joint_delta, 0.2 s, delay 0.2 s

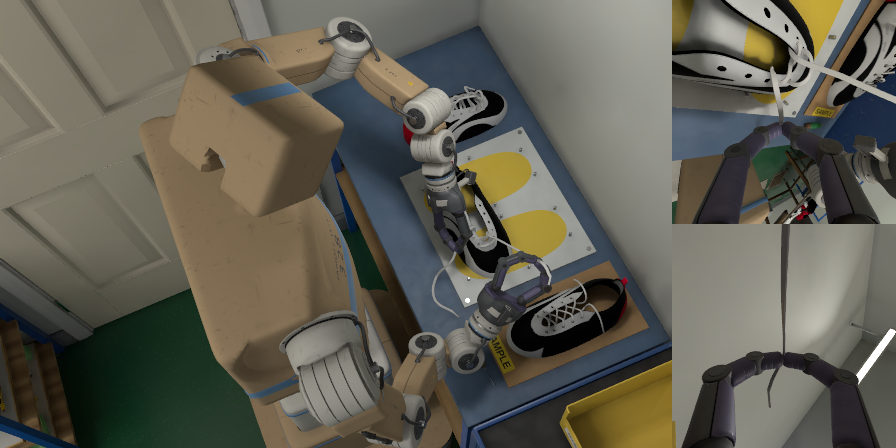R joints 9 8 -56 58 63 51 -5, 436 -133 252, 75 30 59, -64 57 52, 0, tips 0 -8 131, 0 5 132. L joints 59 20 -88 84 -48 -5 -102, 344 10 85, -5 -58 -81, 46 -74 50, 0, tips 0 4 147, 0 -8 148. Torso joints 620. Base. Camera 51 -580 1660, 5 43 -90, 92 -37 -12

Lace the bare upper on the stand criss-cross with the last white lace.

Rt500507496i500489493 L446440519384553535534500t500489494i500516492 B500500500
